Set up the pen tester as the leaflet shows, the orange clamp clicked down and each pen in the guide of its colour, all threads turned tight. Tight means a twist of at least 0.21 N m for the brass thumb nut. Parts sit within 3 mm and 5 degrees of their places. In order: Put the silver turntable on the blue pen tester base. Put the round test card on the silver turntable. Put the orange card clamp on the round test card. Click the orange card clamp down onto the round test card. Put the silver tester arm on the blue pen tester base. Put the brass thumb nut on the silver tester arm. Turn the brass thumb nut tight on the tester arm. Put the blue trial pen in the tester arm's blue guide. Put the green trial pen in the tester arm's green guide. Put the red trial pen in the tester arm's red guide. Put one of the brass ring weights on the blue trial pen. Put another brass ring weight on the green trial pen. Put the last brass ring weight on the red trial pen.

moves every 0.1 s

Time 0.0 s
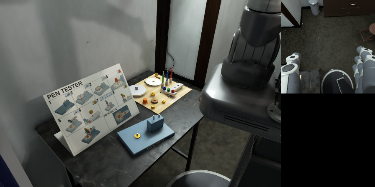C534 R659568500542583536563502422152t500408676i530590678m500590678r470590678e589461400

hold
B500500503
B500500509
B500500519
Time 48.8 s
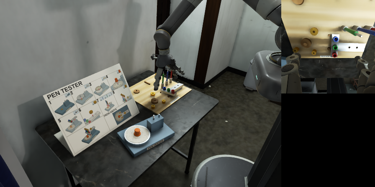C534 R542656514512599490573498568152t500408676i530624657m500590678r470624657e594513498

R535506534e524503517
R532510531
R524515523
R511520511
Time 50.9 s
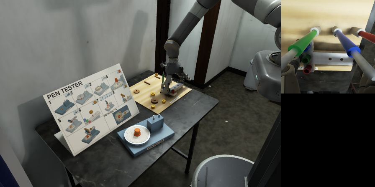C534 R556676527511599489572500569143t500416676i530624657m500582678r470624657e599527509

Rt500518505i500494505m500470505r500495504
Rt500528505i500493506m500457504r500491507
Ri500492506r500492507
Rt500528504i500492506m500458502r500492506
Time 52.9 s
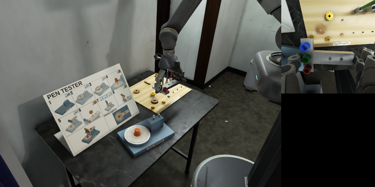C534 R538647486505600494578500562138t500418677i530595676m500579679r470600675e592497483

R480495454501502502500e483494475
R480495454501502501500e483495475
R480495454501503501500e482496473
R479497454502503502500e483497472
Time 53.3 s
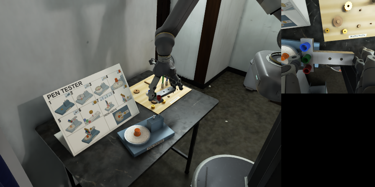C534 R529645466503600496581500558138t500418677i530595676m500579679r470600675e583495471

R479497454502502502500e483499471
R480498454501502502500e483501471
R480499454e483503471
R482502459501501501500e484505474
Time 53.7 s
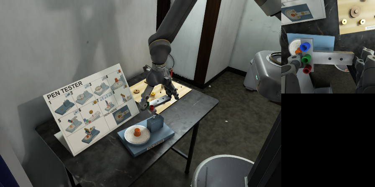C534 R519645445501600499583500556138t500418677i530595676m500579679r470600675e575495458

R485505465501501501500e484506474
R491511477500501501500e485508477
R496515490e488509483
R499510498
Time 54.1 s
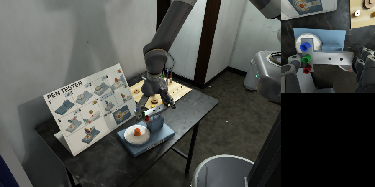C534 R515650434500600500584500555138t500418677i530595676m500579679r470600675e568499448

R500502500
hold
hold
R500503500500500501500
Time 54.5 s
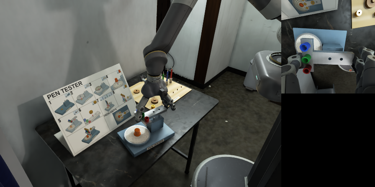C534 R515650434500600500584500555138t500418677i530595676m500579679r470600675e568499447

R501506499501501502500
R502508499e495503489
R501508500e494505490
R500509500e494506493
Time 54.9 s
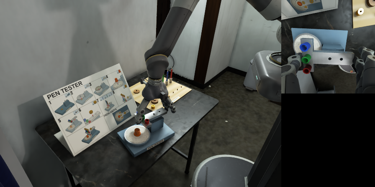C534 R515654434498600501584501554138t500418677i530595676m500579679r470600675e566500444

R500509500e494507494
R500509501e494507495
R500508500e495506495
R500505500e497504497
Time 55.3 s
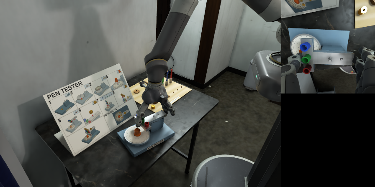C534 R515658434498600501584501554138t500418677i530595676m500579679r470600675e564503442

Re499502499
hold
hold
R500499500500500500500t500513503m500479504
Rt500499500m500500501e500499497
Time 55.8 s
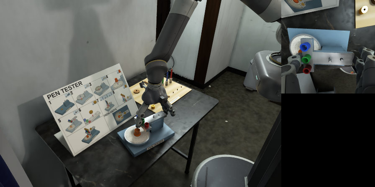C534 R515659434499600501584501554139t500418677i530595676m500579679r470600675e563503441

Rt500498500m500501500
Rt500497500m500502500
Rt500497500m500503500
Rt500493500i500509496m500507500r500507496
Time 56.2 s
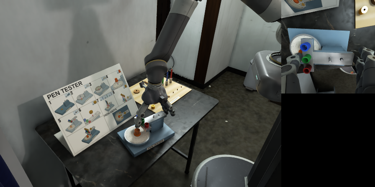C534 R515659434498600501584501554146t500414677i530595676m500583679r470600675e563503440

Ri500517491m500507500r500514491
Ri500521487m500505499r500514491
R501498500i500519487r500513491
R501487500t500499500r500512490
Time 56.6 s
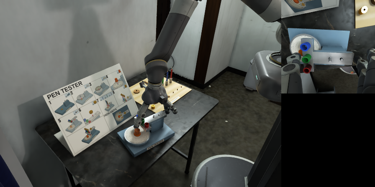C534 R515658434498600501584501554152t500408676i530615665m500590678r470614666e564503440

R500475502t500504500i500510492m500496500r500511491
R501469513500497500500t500512500m500488500
R502469525500493500500m500488500
R502478539500489499500t500509498m500490499
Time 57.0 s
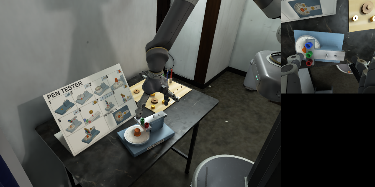C534 R515646440498600501581501558139t500417677i530624658m500579679r470625657e571494444

R503489547500487499500t500507498m500490499
R503497551499486499500t500507499m500489500
R503500550499484500500t500507500m500488500
R503500550500483500500t500507500m500487500e511507536
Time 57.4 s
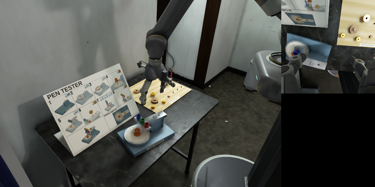C534 R517643461499600500566501575119t500425676i530624657m500567678r470625657e576494459

R503499548500483500500t500508500m500488500e512508534
R503500547500484500500t500508500m500488500e511508531
R503500547500484500500t500508500m500488500e511509530
R502500547501483500500t500509500m500488500e511510529
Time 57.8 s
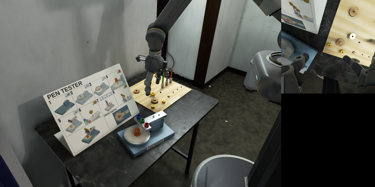C534 R518643483499600500544501590096t500433676i530624657m500552678r470625657e582498474

R503502547501483500500t500509500m500488500
R503506547500483500500t500510500m500488500
R503514546500484499500t500510500m500488500
R502526539500485500500t500510500m500488500
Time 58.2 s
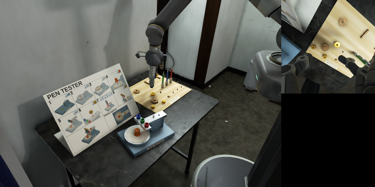C534 R520646504500600500519500598072t500443676i530624657m500538678r470625657e586505486

R501537529500486500500t500509500m500495500
R501543518501488500500t500511500m500495500
R500543509501491500500t500512500e491533512
R500535503t500512500e492527508
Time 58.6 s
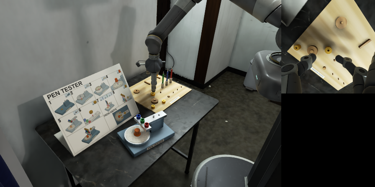C534 R520664513501600499501501600053t500455676i530625657m500531678r470625657e583521495

R500525500501499501500t500512500e494517503
R500513499t500503499i500499500m500495499r500499501
Rt500509497i500497503m500484495r500496503
Rt500502499i500501499m500498499r500499500
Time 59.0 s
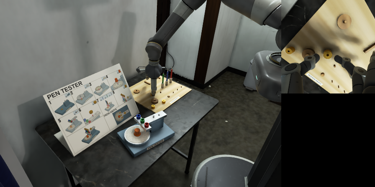C534 R520671513500600500500500600038t500464676i530622660m500525677r470624658e581526496

Rt500509498i500501499m500492498r500499501
R500501500t500501501i500503497m500509503r500503498
R500505500
R500510500
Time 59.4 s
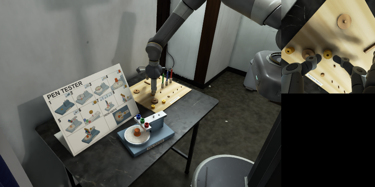C534 R520672513500600500500500600035t500468675i530624658m500526677r470624657e581526496

R500512499
R500510499t500503500m500496500
R500505500t500504500m500495500
R500502500t500504500m500495500
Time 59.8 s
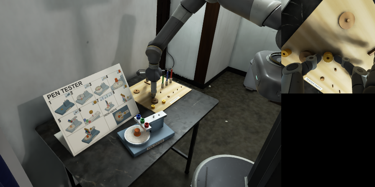C534 R520676513500600500500500600034t500469675i530624657m500526678r470623658e579530496

R500502500t500504500m500495500
Rt500504500m500495500
Rt500504500m500495500
R500500500t500503499m500494498
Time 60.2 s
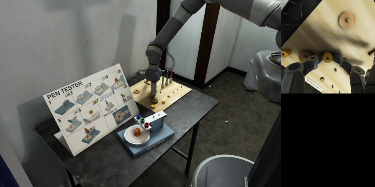C534 R520676513500600500500500600027t500473676i530624657m500522679r470623658e579530496

Rt500512496i500494505m500481492r500498502
Rt500520492i500493506m500469485r500494505
Rt500523491i500493506m500466483r500491507
R500498500t500523491i500492506m500466484r500490507
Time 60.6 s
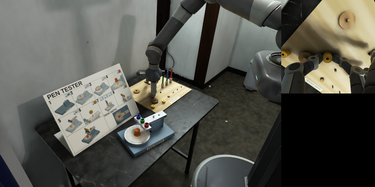C534 R520677513500600500500500600023t500474675i530618663m500520677r470614666e579530496

R500494500500499500500i500492506r500493505
R500485500500498500500i500492506
R500475498500497500500i500492505r500501499
R500462492500493500500i500492505
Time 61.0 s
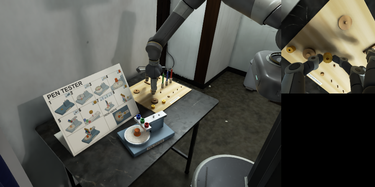C534 R520668512500600500495500600023t500474675i530608670m500521677r470605672e581525495

R500454485500489499500i500492505r500502498
R498456474500485499500i500492504e511467489
R497465462499483500500
R498476456499482500500
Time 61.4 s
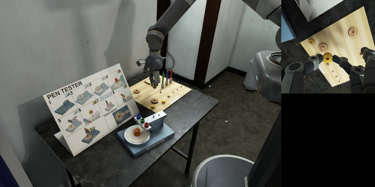C534 R519651499499600500472499596023t500474675i530599674m500521677r470602674e586510490

R498484454500482499500i500495502
R497489454500482499500
R497491454500482499500
R498493454499482499500e494492486
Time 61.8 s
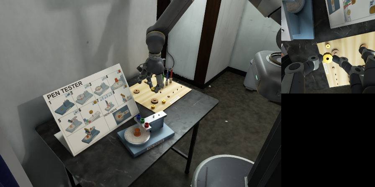C534 R518646478500600501446499584023t500474675i530595676m500521677r470602674e583503481

R498493454499482500500e495494488
R498494452499482500500e493494485
R497495450500482500500e491495482
R496496448500482500500
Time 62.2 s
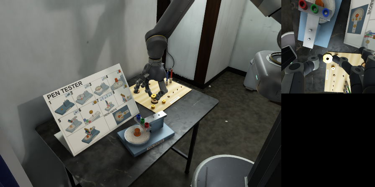C534 R517644457500600500425499566023t500474675i530595676m500521677r470602674e580500474

R497497448500484499500
R498500453500487500500
R498504460499490500500
R499511474499494500500
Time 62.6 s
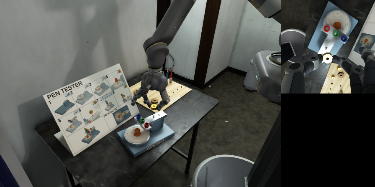C534 R516645437500600500414500550023t500474675i530595676m500521677r470602674e574500465

R500517488
R500512496500499500500
hold
hold
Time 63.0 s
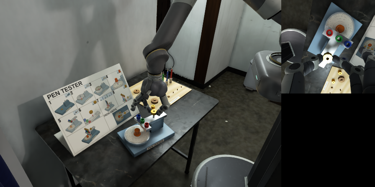C534 R516649435500600500413500549023t500474675i530595676m500521677r470602674e571503463

hold
hold
hold
R500503500499500501500e500504506
R500507500498500502500
